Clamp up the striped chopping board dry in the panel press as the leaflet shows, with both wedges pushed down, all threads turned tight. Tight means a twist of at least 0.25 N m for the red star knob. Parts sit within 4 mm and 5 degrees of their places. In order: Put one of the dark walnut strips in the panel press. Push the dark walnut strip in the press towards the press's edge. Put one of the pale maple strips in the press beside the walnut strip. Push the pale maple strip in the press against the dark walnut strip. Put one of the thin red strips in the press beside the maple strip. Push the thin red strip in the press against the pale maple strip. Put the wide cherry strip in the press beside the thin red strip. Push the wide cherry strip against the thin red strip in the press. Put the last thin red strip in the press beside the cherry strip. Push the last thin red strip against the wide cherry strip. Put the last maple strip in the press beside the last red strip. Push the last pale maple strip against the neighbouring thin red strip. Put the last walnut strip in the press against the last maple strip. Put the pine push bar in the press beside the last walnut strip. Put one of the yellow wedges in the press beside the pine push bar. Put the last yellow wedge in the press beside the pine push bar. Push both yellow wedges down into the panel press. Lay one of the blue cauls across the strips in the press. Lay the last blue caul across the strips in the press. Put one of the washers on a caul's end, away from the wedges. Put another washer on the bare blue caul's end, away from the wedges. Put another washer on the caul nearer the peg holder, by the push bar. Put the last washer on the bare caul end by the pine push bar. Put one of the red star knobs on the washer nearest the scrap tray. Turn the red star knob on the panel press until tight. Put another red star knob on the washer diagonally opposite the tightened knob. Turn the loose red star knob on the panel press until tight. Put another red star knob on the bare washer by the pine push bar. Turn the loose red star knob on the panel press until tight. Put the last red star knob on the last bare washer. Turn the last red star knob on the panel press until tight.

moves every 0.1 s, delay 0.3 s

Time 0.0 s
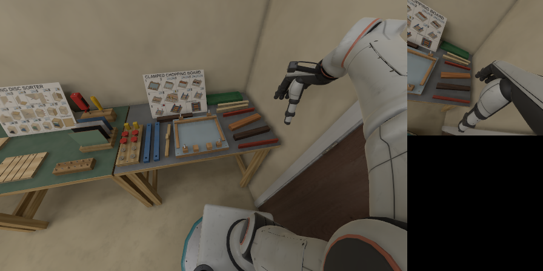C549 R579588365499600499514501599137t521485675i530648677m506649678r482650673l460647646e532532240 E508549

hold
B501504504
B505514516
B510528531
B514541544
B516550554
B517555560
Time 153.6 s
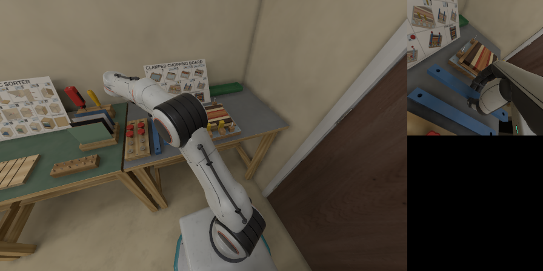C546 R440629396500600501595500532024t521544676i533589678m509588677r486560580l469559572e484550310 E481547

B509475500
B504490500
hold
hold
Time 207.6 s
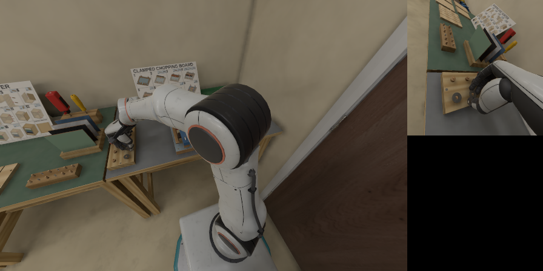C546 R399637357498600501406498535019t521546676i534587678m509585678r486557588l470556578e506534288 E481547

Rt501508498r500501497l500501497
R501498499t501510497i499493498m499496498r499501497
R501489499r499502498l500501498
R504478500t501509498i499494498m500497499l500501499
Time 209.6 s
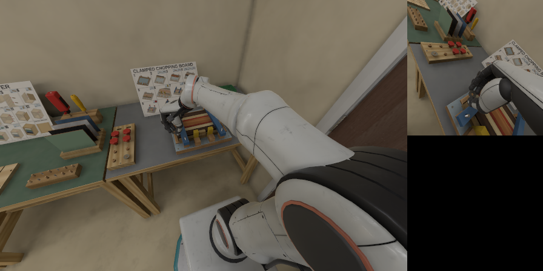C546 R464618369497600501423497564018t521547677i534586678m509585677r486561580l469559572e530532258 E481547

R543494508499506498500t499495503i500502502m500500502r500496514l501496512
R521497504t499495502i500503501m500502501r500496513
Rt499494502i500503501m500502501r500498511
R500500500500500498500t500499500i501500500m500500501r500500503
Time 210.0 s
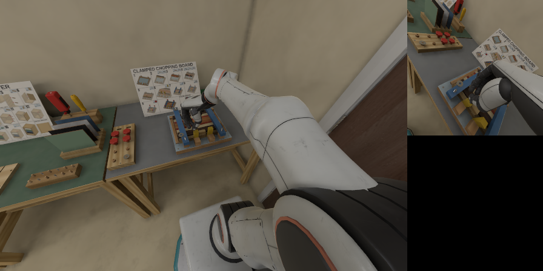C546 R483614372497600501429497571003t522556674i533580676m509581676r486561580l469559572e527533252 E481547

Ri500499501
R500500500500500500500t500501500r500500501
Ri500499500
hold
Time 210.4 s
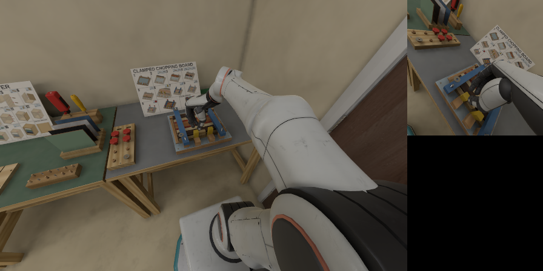C546 R488614373499600500431499573011t521551676i534583678m509583678r486557593l470555584e527533252 E481547

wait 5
R500500500t500499500i500502500
Rt500490503i500514504m499494495
Rt499471505i498530505m498479473
Rt500450502i495546502m499476447
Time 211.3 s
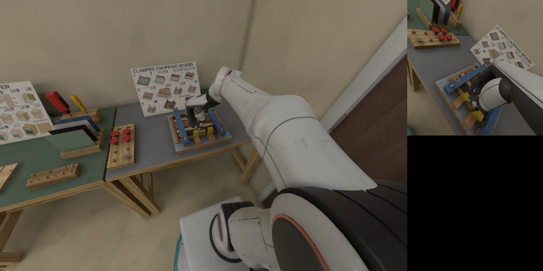C546 R488614373499600500431499573009t521552676i534581678m509582678r486557594l470555584e527533252 E481547

Rt500446497i492542498m500488442
Rt501462495i494534495m502501457
Rt500480495i492520494
Rt500493498
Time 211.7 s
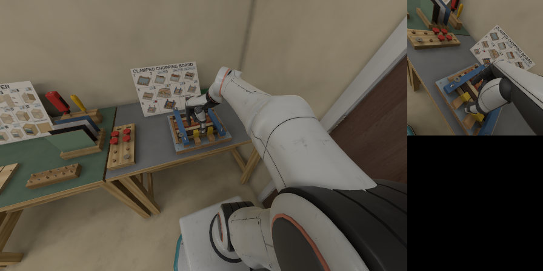C546 R488614373499600500431499573055t521513681i531621683m507558636r486557594l470555584e527533252 E481547

hold
Ri499506498
R500495500
R500485499500499500500
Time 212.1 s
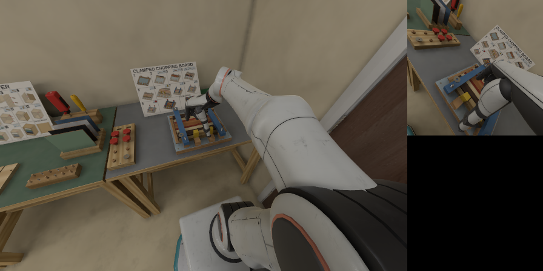C546 R488614373499600500431499573096t521485675i522642678m509562606r486557594l470555584e527533252 E481547

R498481499500495500500t500505502i500495501
R495489499500489500500t500510501i500489501
R492500500500484500500t500513501i500489500
R491504500499483500500t500512501i500493499
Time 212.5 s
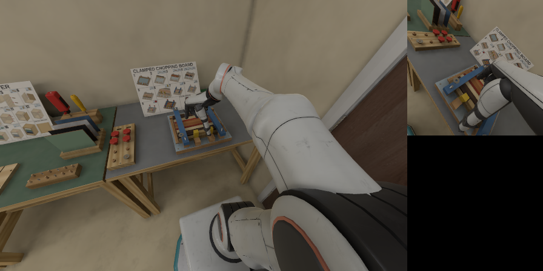C546 R488610373499600501430499572098t521484675i521646677m509562606r486557594l470555584e527533251 E481547

R490504500499482500500i500493499
R490504499500482500500i500489500
R491504499500482500500t500502498i500489500
R491504499499483500500t500507499i500488500
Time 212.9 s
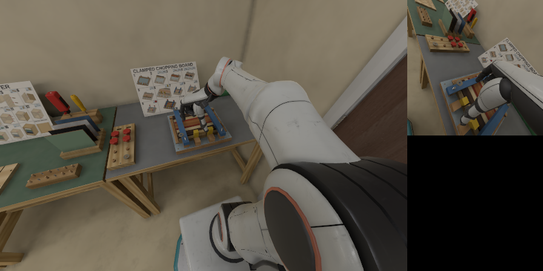C546 R484609373499600500416499554076t521500679i521632678m509562606r486557594l470555584e526532257 E481547

R491504499499483500500t500510500i500488496
R491504499500482500500t500511500i500488490
R491503499499482501500t500511500i501488482
R490503499499482500500t500510500i502489483
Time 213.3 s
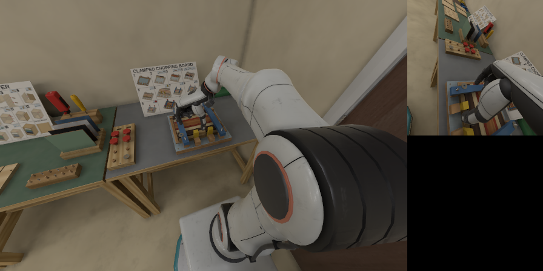C546 R480611373500600500404500529063t522505677i521617678m509562606r486557594l470555584e525531265 E481547

R491504499499483500500t500509495i502491489
R490504499499483500500t500509489i501497496
R491504499500483500500t501511480i500498499
R491503499500482500500t501511482
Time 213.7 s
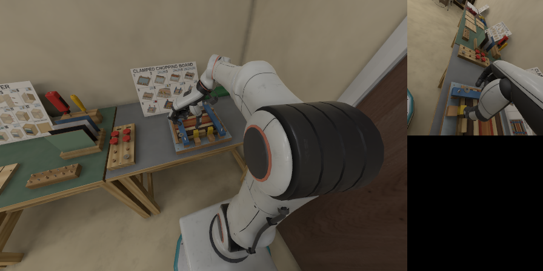C546 R476612372500600500400500505044t521517677i523601660m509562606r486557594l470555584e524531275 E481547

R491503499499482500500t500507494
R490504499499482500500t499499505i501496499m500500498r500500498l501500499
R491506499500484500500t500499499i500499500m500500499r499500500l501500500
R493508499500486500500t501501495i500501500r500500501
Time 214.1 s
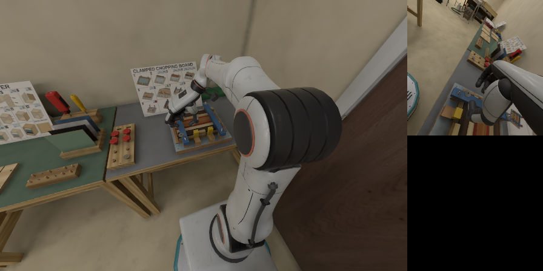C546 R472614372500600501403500475026t523533656i524597656m509562606r486557594l470555584e522532284 E481547

R495511499499491499500t501503494m500500501r500500501l500500501
R498515499499496499500t501503498i500501500
R500514499
R501507499500500501500
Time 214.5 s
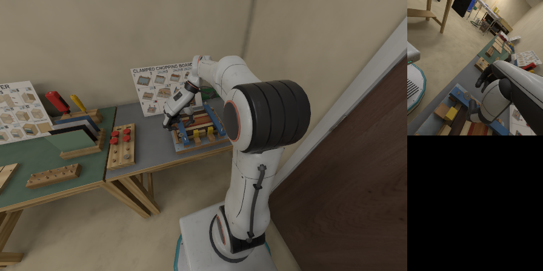C546 R468617371499600501411500455025t523533657i524596656m509562605r486557594l470555584e520533292 E481547

hold
hold
hold
hold
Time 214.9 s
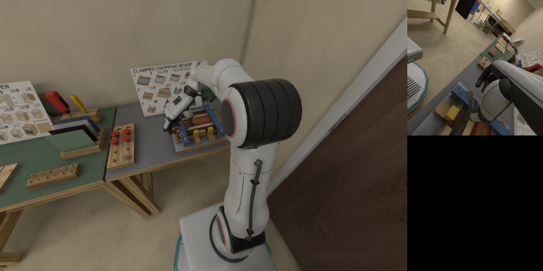C546 R468622371500600500413500451023t524536655i524597656m509561605r486557594l470555585e519534295 E481547

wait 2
R500505499i500499500
R500511499t500503499i500497499m500500498r500500498l500500498
R501513499t500501500i500499500m500501500r500500499l501500500
R501511499t500503499i500498499m500500499r500500499l500500499
R501506499t500501500i500500501m500500501r500500501l500500501
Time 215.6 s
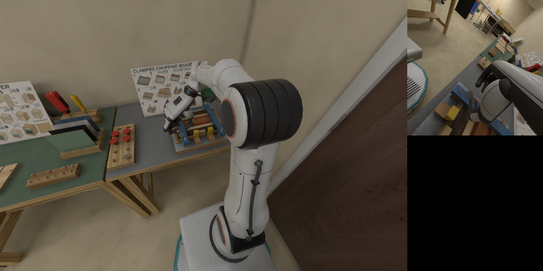C546 R468622371500600500413500451023t524536655i524597656m509561605r486557594l470555585e519534295 E481547

Ri500499500
Rt500503499i500496499m500500497r500501498l501501498
Rt500500501i500499500m500500501r500500501l501500500
Rt500499500r500500501
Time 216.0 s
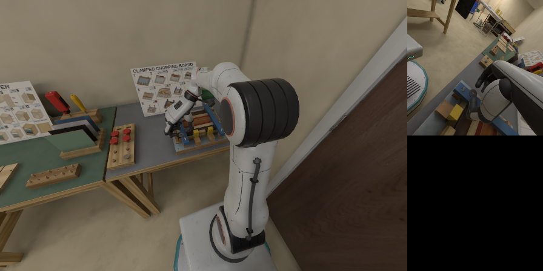C546 R468627371500600500413500452020t524538654i524595656m509562604r486557593l470555584e519535296 E481547

R500501499i500502501
R500502499t500499500
R500502500
R501502500
